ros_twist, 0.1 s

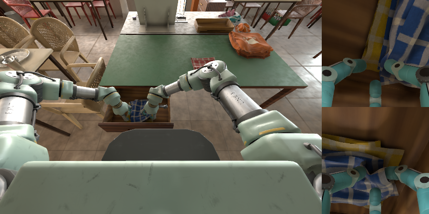R 450 84 715, 4 24 -97, -93 37 6, 31, tips 0 -24 147, 20 11 146, -20 12 146. L 442 241 715, 3 -8 -100, 74 -67 8, 30, tips 0 23 147, 20 -12 147, -20 -11 147. Base. Head 0 58. Camera 95 2 1390, 53 0 -85, 0 -100 0

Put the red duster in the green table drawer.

right_twist: {linear: {x: -0.001, y: -0.016, z: 0.052}, angular: {x: -0.10, y: 0.04, z: -0.02}}
right_gripper: {position: 0.032}
right_thumb: {thumb_x: 0.000, thumb_y: 0.000, thumb_z: 0.000}
right_index: {index_x: 0.000, index_y: 0.000, index_z: 0.000}
right_middle: {middle_x: 0.000, middle_y: 0.000, middle_z: 0.000}
left_twist: {linear: {x: 0.002, y: 0.027, z: 0.053}, angular: {x: 0.00, y: 0.05, z: 0.02}}
left_gripper: {position: 0.032}
left_thumb: {thumb_x: 0.000, thumb_y: 0.000, thumb_z: 0.000}
left_index: {index_x: 0.000, index_y: 0.000, index_z: 0.000}
left_middle: {middle_x: 0.000, middle_y: 0.000, middle_z: 0.000}
cmd_vel: {linear: {x: 0.000, y: 0.000}, angular: {z: 0.00}}
head: {pan: 0.00, tilt: 0.00}
